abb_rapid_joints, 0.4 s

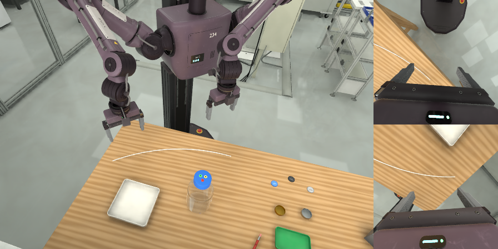R joints 19 136 -28 131 -57 30 121, 296 -431 129, 0 0 -100, 0 -100 0, 110. L joints 139 0 -118 109 -48 38 -159, 372 -54 136, 0 0 -100, 0 100 0, 110. Torso joints 674. Camera 870 -522 787, -57 35 -74, 49 87 4
T_ROB_R: MoveAbsJ [18.6,136.1,-28.1,131.3,-57.1,29.6,121.1], vmax, fine, tool0;
T_ROB_R: g_MoveTo 110.0;
T_ROB_L: MoveAbsJ [138.9,0.2,-118.1,108.6,-47.5,37.9,-159.3], vmax, fine, tool0;
T_ROB_L: g_MoveTo 110.0;
Set_torso [674.0];

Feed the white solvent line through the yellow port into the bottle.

T_ROB_R: MoveAbsJ [18.5,134.3,-27.0,131.3,-58.7,28.9,119.1], vmax, fine, tool0;
T_ROB_R: g_MoveTo 104.0;
T_ROB_L: MoveAbsJ [137.7,1.0,-117.7,108.6,-47.4,35.1,-155.6], vmax, fine, tool0;
Set_torso [672.7];
